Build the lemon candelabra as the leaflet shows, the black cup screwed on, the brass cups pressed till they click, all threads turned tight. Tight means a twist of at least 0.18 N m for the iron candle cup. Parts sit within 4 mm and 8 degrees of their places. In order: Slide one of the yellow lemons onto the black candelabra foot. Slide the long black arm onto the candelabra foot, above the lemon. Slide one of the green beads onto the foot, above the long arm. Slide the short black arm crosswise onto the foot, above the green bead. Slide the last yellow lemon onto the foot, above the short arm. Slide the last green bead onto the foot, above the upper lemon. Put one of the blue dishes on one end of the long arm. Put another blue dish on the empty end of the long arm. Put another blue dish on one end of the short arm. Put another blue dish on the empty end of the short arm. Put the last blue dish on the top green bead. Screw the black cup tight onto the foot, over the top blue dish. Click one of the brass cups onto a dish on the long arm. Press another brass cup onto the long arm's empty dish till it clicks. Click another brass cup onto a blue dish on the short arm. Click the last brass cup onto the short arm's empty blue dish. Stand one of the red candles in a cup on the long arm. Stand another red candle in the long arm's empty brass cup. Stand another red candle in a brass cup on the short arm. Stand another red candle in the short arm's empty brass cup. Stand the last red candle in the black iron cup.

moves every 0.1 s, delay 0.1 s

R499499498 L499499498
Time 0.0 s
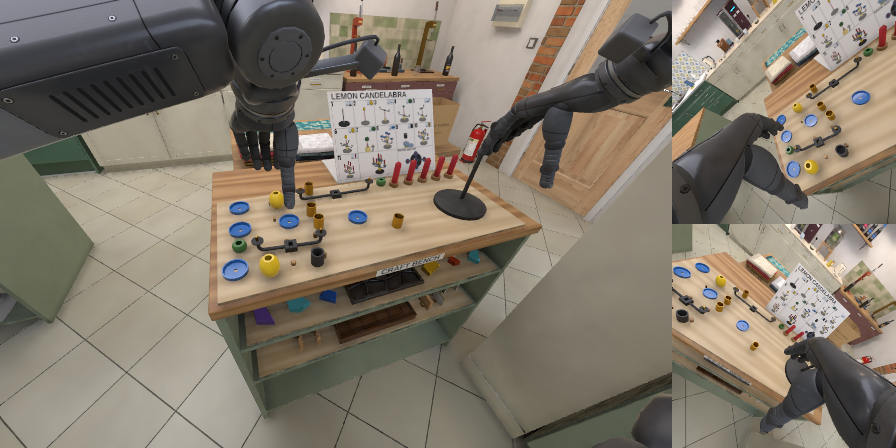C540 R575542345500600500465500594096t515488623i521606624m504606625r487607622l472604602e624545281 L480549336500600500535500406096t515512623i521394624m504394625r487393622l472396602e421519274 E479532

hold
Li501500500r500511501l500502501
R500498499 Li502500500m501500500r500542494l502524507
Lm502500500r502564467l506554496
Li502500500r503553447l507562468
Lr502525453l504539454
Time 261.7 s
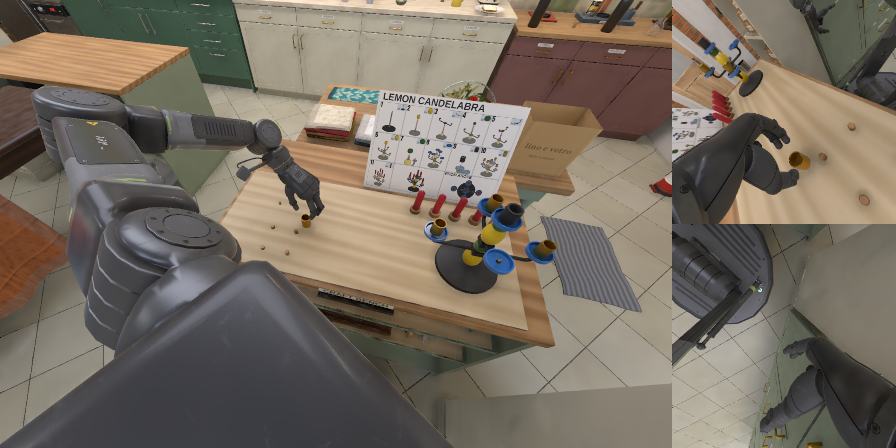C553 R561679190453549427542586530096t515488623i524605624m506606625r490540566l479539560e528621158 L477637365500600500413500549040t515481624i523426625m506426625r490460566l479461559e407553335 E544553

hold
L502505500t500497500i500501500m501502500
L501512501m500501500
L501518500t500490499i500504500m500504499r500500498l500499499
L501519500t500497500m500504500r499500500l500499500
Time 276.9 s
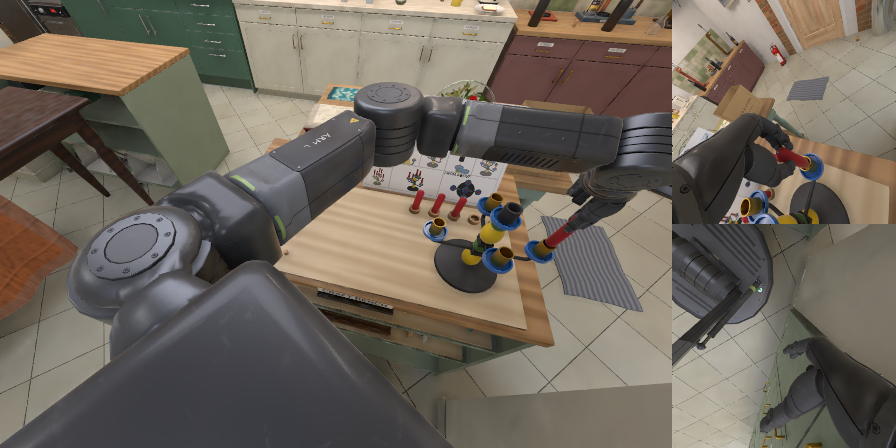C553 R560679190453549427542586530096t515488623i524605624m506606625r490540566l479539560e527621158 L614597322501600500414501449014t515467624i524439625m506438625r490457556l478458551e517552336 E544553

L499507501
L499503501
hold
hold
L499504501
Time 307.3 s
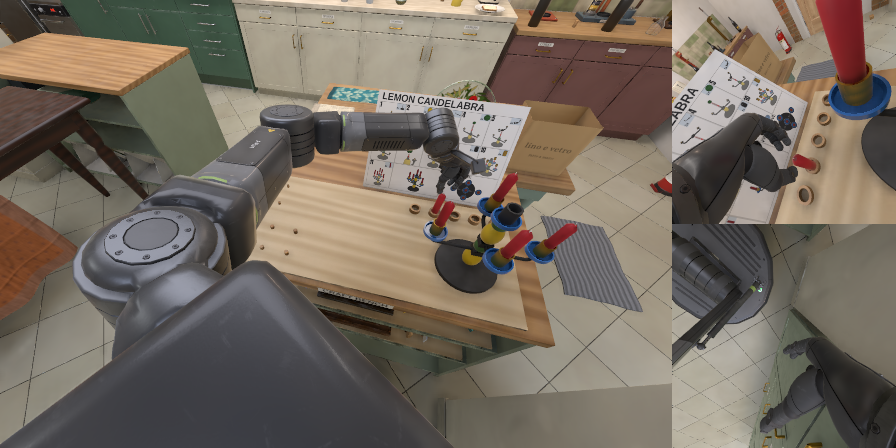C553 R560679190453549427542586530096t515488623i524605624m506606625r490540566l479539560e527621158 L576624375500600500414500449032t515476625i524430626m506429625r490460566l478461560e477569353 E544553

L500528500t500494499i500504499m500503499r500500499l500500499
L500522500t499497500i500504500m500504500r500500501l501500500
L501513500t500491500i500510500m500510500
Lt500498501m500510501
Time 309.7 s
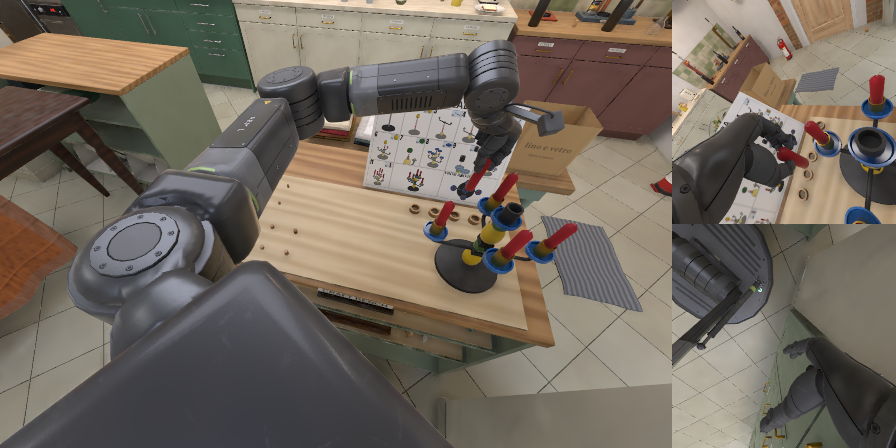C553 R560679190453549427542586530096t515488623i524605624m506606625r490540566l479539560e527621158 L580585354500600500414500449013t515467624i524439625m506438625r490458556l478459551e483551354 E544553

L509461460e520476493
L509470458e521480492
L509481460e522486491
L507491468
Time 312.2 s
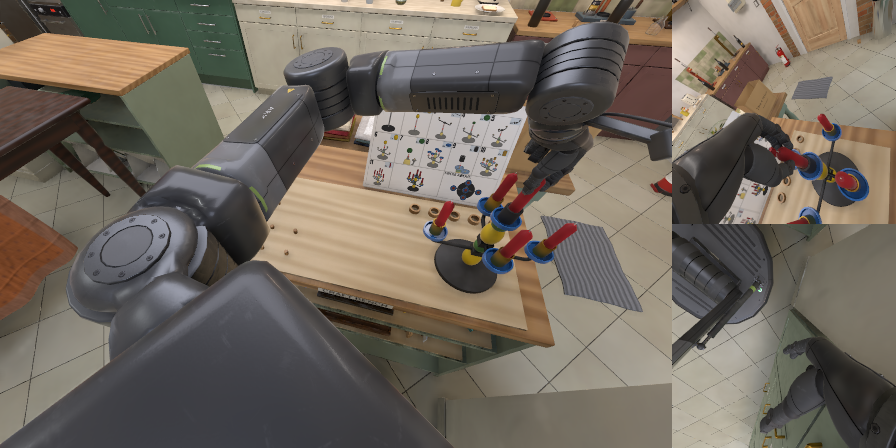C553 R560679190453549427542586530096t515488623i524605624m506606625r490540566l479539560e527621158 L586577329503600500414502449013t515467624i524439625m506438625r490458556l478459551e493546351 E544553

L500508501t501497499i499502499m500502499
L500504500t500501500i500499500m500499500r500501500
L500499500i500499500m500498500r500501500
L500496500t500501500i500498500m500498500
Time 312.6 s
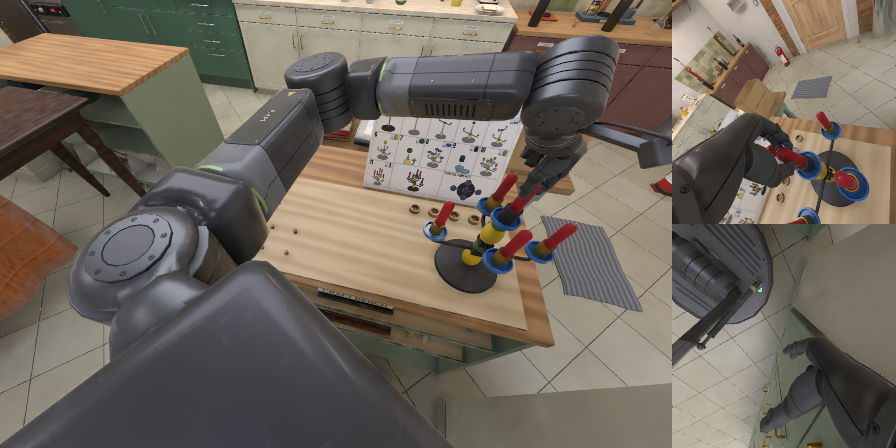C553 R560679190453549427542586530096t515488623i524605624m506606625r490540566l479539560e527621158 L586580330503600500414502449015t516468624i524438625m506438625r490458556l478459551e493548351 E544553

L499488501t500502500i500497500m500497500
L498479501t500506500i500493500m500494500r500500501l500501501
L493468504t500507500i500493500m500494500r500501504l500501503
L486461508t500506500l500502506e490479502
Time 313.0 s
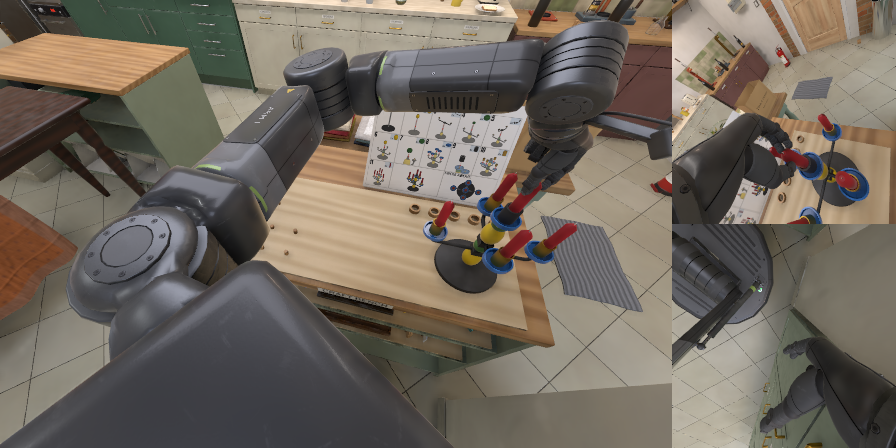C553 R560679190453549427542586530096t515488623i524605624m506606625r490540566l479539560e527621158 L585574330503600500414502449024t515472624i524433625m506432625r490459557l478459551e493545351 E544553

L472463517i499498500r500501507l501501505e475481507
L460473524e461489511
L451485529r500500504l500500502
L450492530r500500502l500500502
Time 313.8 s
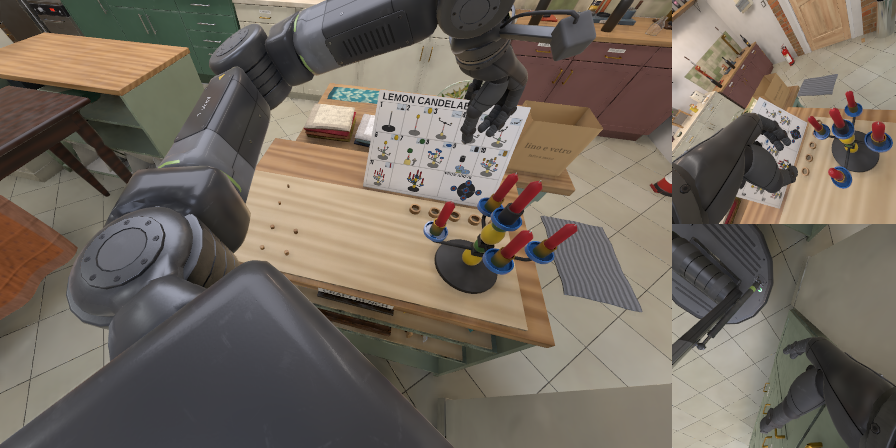C553 R560679190453549427542586530096t515488623i524605624m506606625r490540566l479539560e527621158 L556561348503600500414503449032t515476624i523429625m506429625r490460566l478461559e461543357 E544553

L489503507
Ll501500500
hold
hold
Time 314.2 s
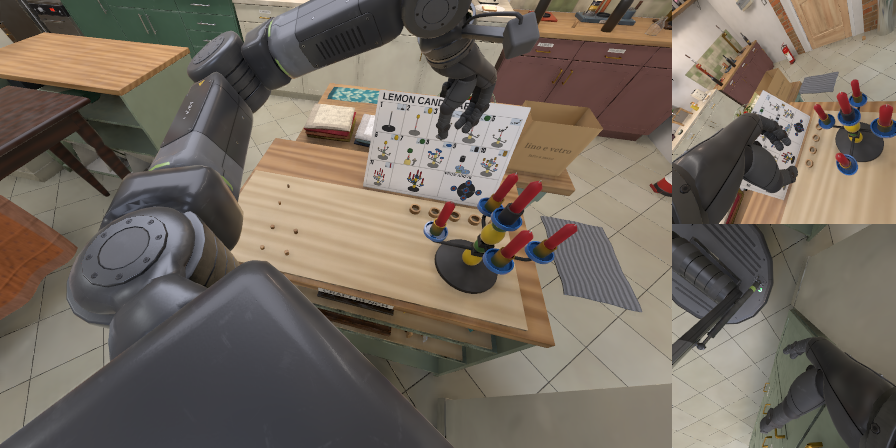C553 R560679190453549427542586530096t515488623i524605624m506606625r490540566l479539560e527621158 L551562350503600500414503449032t515476624i523429625m506429625r490460566l478461559e458544357 E544553

hold
hold
L502499500
hold
hold
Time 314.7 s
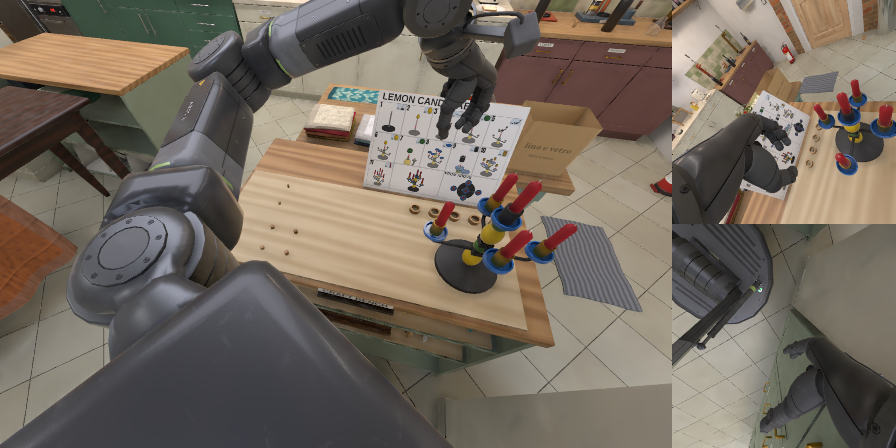C553 R560679190453549427542586530096t515488623i524605624m506606625r490540566l479539560e527621158 L551562350503600500414502449032t515476624i523429625m506429625r490460566l479461559e458544357 E544553

L501500501
hold
hold
hold
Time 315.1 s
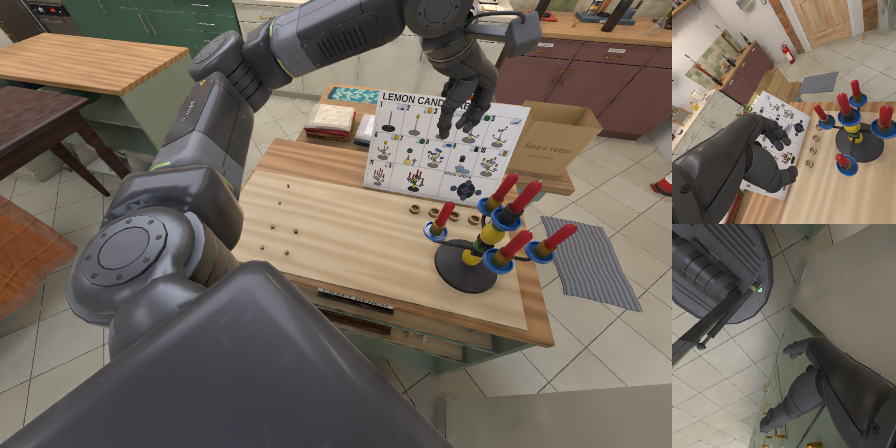C553 R560679190453549427542586530096t515488623i524605624m506606625r490540566l479539560e527621158 L551562350503600500414502449032t515476624i523429625m506429625r490460566l479461559e458544357 E544553

hold
hold
hold
hold
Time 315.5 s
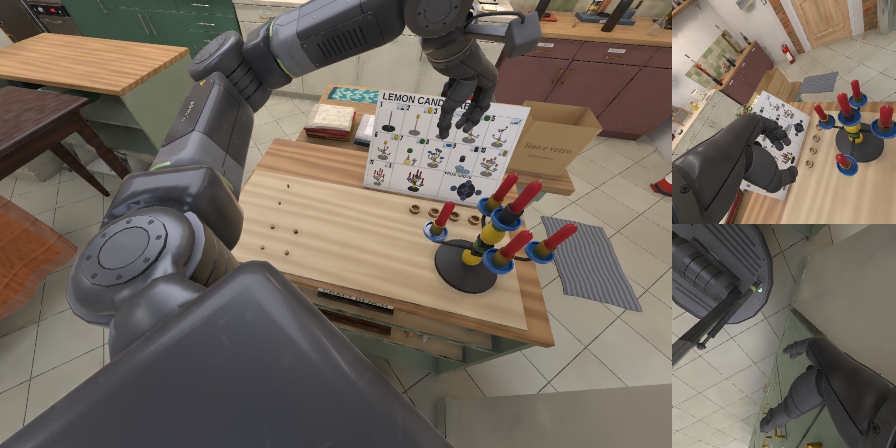C553 R560679190453549427542586530096t515488623i524605624m506606625r490540566l479539560e527621158 L551562350503600500414502449032t515476624i523429625m506429625r490460566l479461559e458544357 E544553

done
